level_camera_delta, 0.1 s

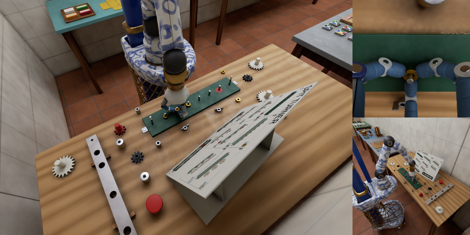R -20 565 424, 0 100 0, 100 0 2, 15, tips 0 -17 132, 14 8 132, -12 6 132. Base. Camera 1423, -4 82 57, 100 5 0

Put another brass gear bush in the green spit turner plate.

R500505500500500500486t500503498i495498497m506497496 B500500500
